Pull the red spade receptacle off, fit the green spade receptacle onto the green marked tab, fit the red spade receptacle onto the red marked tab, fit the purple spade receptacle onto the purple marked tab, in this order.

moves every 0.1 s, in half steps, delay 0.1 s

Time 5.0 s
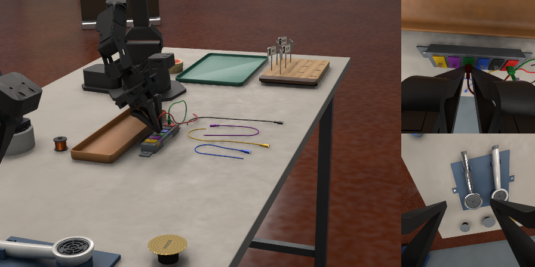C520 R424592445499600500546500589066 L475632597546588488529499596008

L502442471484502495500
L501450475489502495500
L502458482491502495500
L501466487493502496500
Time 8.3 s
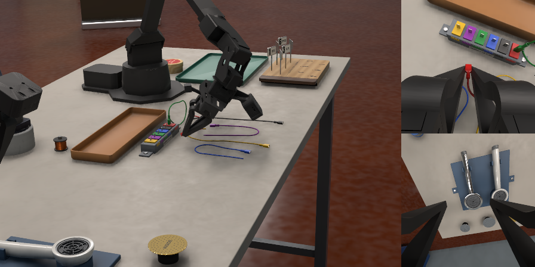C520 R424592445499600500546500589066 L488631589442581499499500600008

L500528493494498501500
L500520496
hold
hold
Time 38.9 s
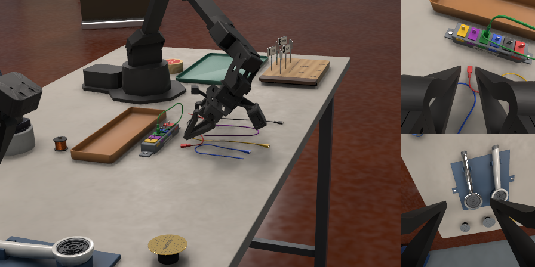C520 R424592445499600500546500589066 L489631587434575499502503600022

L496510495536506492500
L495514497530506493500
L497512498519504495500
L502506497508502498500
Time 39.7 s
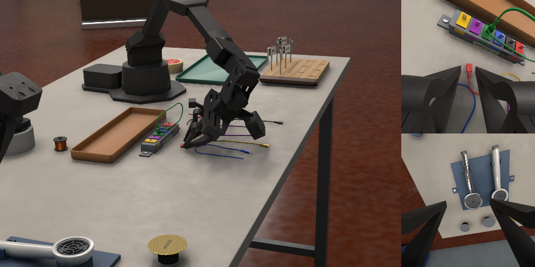C520 R424592445499600500546500589066 L488636588436575518504480598021

L503498492498500499479
L501500494497500501500
L501500494
hold
hold
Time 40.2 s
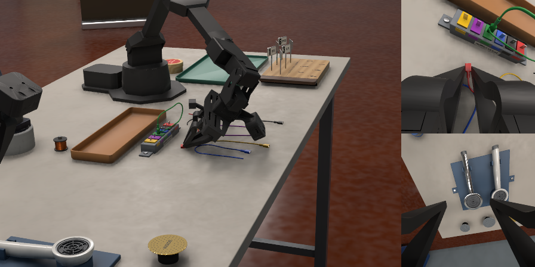C520 R424592445499600500546500589066 L488636587436575518505480598009

L503486492489498498497
L505474489479494499500
L505472489469490497500
L506472490463486498509
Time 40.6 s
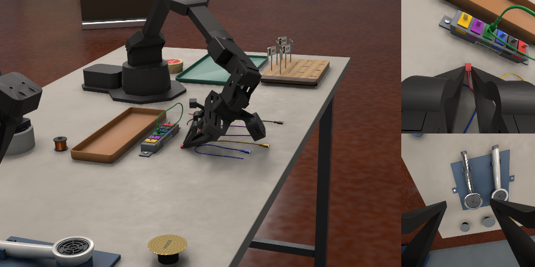C520 R424592445499600500546500589066 L488636587435575514504484599008

L506472490463486498500
L506474490468488499500
hold
L504476493
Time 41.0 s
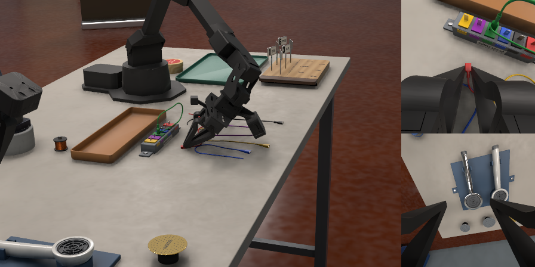C520 R424592445499600500546500589066 L488636586434575498498500600009

L502490497494498499500
L499504502497498501500
L499506502500500500500
hold
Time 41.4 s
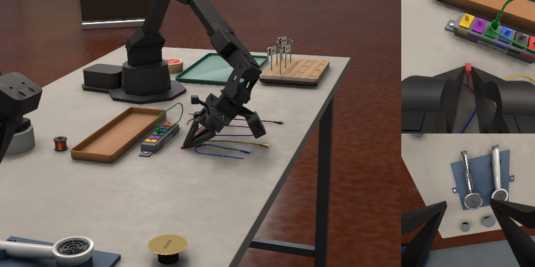C520 R424592445499600500546500589066 L488636586433574495496502600009

hold
L501502498498500499490
L500498496
hold
hold
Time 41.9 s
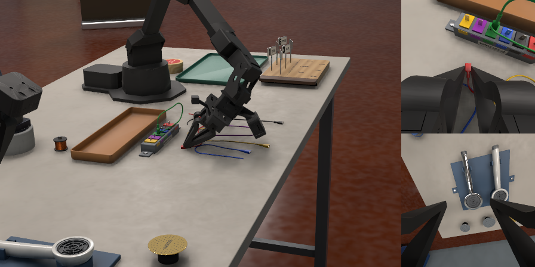C520 R424592445499600500546500589066 L488636586433574495495502600008

hold
L500474496495500497500
L498450496494502491500
L491416504490504478500
L483384516486508458500
L470368529483512433500
L459372543482516411500
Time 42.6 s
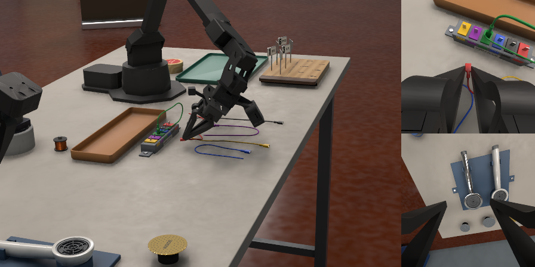C520 R424592445499600500546500589066 L488630588439579495497503600008

L454394556482518397500
L454418566481522390500
L465448575483522386500
L477472575483522386500
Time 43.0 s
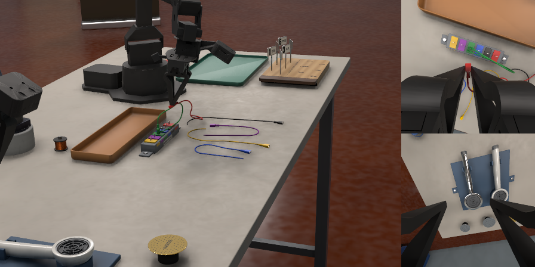C520 R424592445499600500546500589066 L480615596486599493508508599008

L490500569484522389500
L500520557485522394500
L510540541489522411500
L513548525494520430500
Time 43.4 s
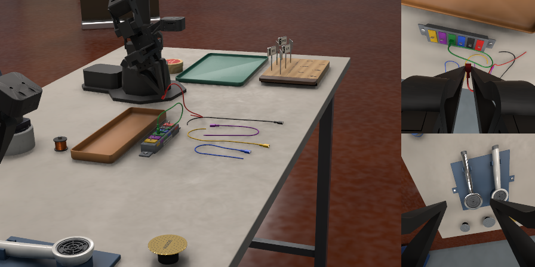C520 R424592445499600500546500589066 L477615609544589487520504598008

L517552511499516457500
L517542503500510477500
L513528498500506488500
L508516498
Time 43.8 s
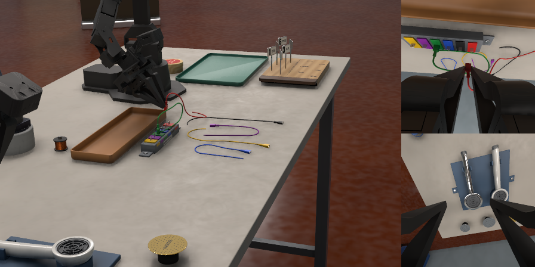C520 R424592445499600500546500589066 L479623612567572481528500596008

hold
L504502498
hold
hold
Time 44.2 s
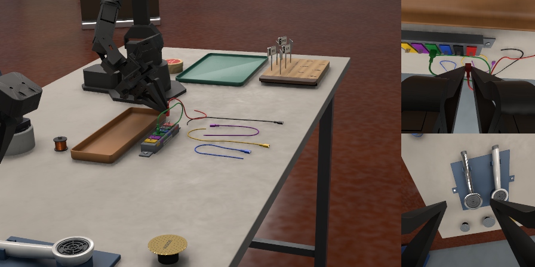C520 R424592445499600500546500589066 L480626612568570480529499596008

L504504500501500498500
L504508500504500498500
L506510501
L506510501504500498500
L504506500503500499500
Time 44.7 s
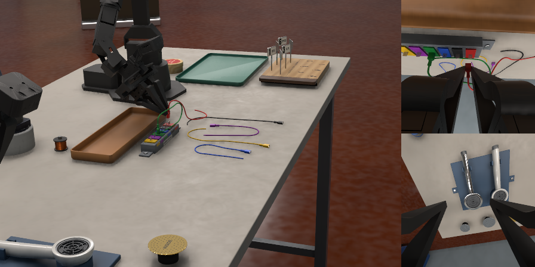C520 R424592445499600500546500589066 L480627612569570482529497596008

hold
hold
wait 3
L499498497
hold
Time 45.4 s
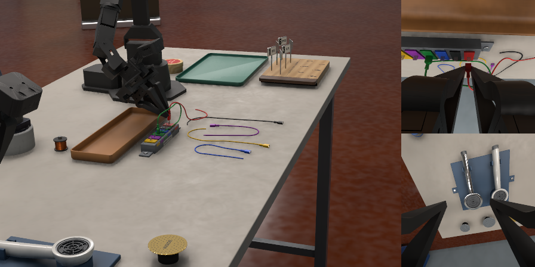C520 R424592445499600500546500589066 L480628613569570483528495596008

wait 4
L500498496
L500500496500500500500
L502502497501500498500
L501504498
L501506498501500498500
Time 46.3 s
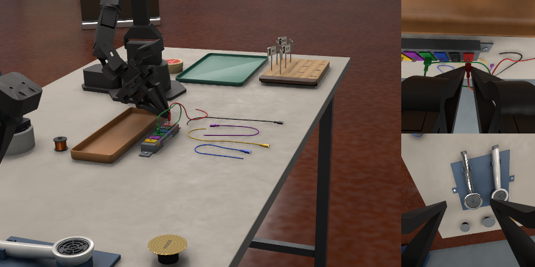C520 R424592445499600500546500589066 L480629613569570484528495596008

L503506499503500499500
L501506503
L501508506
L501508506501498503500
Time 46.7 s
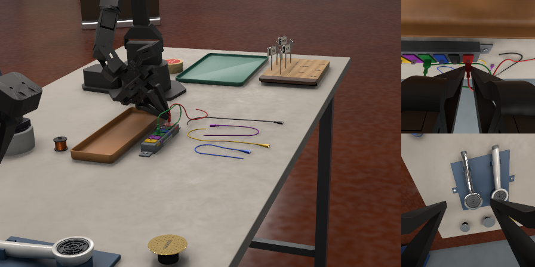C520 R424592445499600500546500589066 L480629613570570484529493595008

hold
hold
L499514509503500502500
L500520512506500501500
L498524515
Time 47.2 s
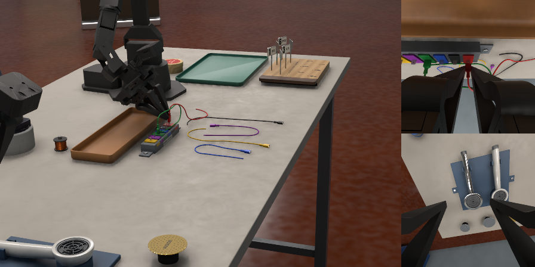C520 R424592445499600500546500589066 L480629613569570484529494595008

L497528517508500503500
L497528517507498504500
hold
hold
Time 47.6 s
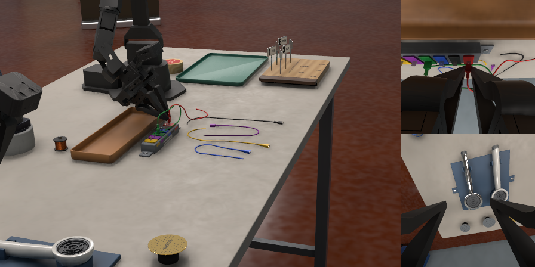C520 R424592445499600500546500589066 L480630613570570483530493595009

hold
L500506507502498501500
L502492497497500501510
L504490493496500500506
L504488493
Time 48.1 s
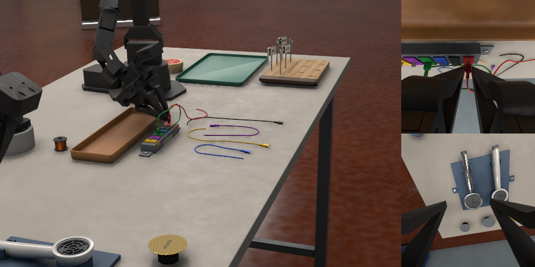C520 R424592445499600500546500589066 L480630613570570483530493595015

hold
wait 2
L503482492492500505500
L504476490490500508500
L506470487488498516500
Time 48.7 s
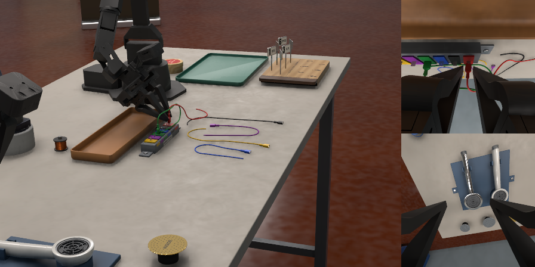C520 R424592445499600500546500589066 L481630613569570483530494595014

L506468487487498518500
L503470488488496516500
L500474488488498511500
L498478487
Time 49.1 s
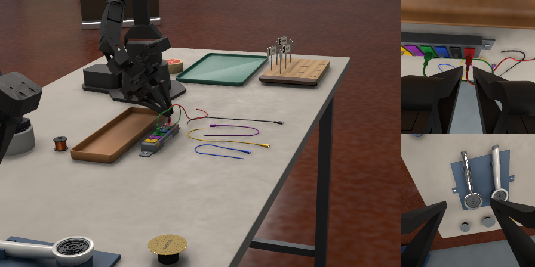C520 R424592445499600500546500589066 L481627612564575481529499596014

hold
hold
L500482488492500502486
hold
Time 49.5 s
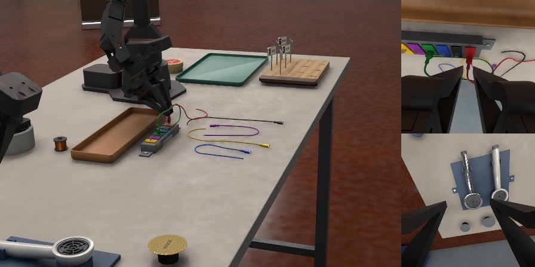C520 R424592445499600500546500589066 L481627612562576481529500596014

hold
hold
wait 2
L498504503500500500500
L498524515506500501500
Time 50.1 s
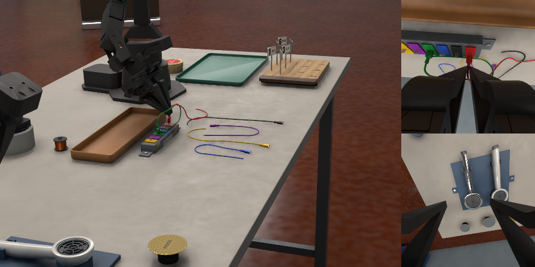C520 R424592445499600500546500589066 L481627612562576481529501596004

L496538526512500503500
L493550534516498505500
L487550532
L485544528513498506500
